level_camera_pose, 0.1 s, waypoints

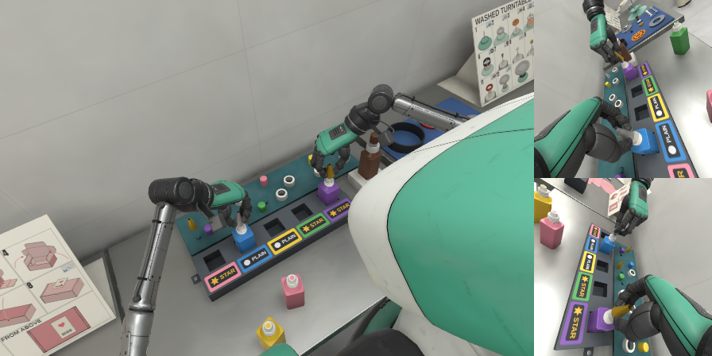R 106 623 566, 0 100 0, -99 0 -10, 12, tips 15 34 124, 24 62 125, 6 60 124, -10 42 56, -22 42 51. L -130 622 429, 1 100 0, -70 1 -72, 10, tips 15 -35 124, 24 -58 125, 6 -61 125, -10 -42 56, -22 -42 51. Base. Camera 776, -7 74 66, 100 10 0
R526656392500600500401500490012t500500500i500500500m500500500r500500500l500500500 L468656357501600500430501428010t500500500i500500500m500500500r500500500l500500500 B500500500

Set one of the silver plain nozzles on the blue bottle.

R527659391497600501401497489001t501512496i499491497m500496498 L468657358512599506431513429000t502485495i498507497m500508496r500501501
